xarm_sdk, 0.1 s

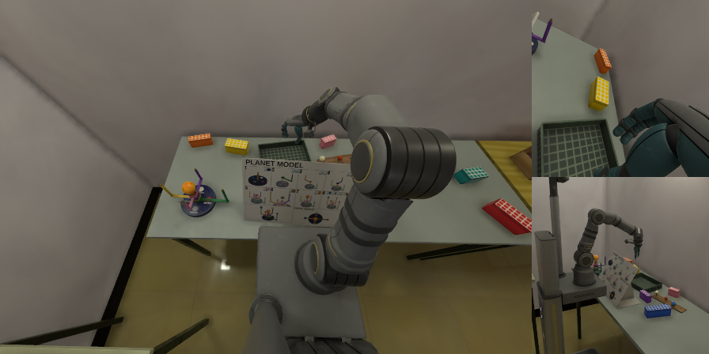R 483 75 251, -5 -1 -100, 66 75 -4, 41, tips 13 13 105, 18 66 106, 4 66 105. Base. Camera 7 160 752, 52 1 -86, 2 -100 0
arm.set_servo_cartesian([483.2, 74.7, 250.8, -178.0, -1.7, 138.3])
arm.set_gripper_position(430)
arm.move_thumb(12.6, 12.7, 104.6)
arm.move_index(18.0, 66.2, 105.7)
arm.move_middle(4.0, 65.9, 105.3)
base.move(0.0, 0.0, 0.0)

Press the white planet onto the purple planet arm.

arm.set_servo_cartesian([506.9, 19.8, 216.8, -178.6, -1.0, 138.3])
arm.move_thumb(12.7, 12.8, 104.6)
arm.move_index(17.7, 66.7, 105.3)
arm.move_middle(3.9, 66.4, 105.6)
